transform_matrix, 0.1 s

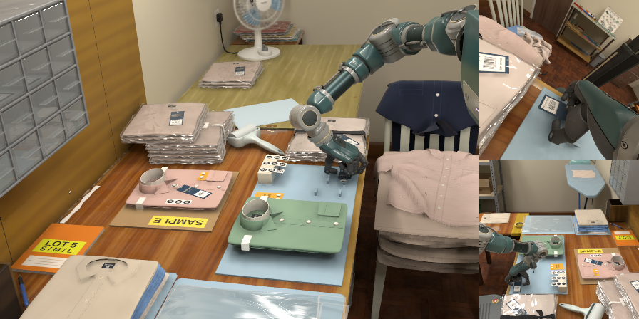R 325 -362 5, -3 -12 -99, -99 16 2, 27, tips 16 18 107, 16 76 107, 6 43 75, -10 40 66, -21 39 60. Base. Camera 464 1166 796, 9 -90 -43, -100 -7 -7
matrix: -0.159 -0.987 -0.034 0.325 -0.980 0.162 -0.117 -0.362 0.121 0.015 -0.993 0.005; gripper: 0.027; thumb: 0.016 0.018 0.107; index: 0.016 0.076 0.107; middle: 0.006 0.043 0.075; ring: -0.010 0.040 0.066; little: -0.021 0.039 0.060
base: 0.000 0.000 0.000

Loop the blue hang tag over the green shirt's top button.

matrix: -0.159 -0.987 -0.034 0.325 -0.980 0.162 -0.116 -0.362 0.120 0.015 -0.993 0.005; gripper: 0.022; thumb: 0.017 0.023 0.107; index: 0.017 0.071 0.107; ring: -0.010 0.040 0.067
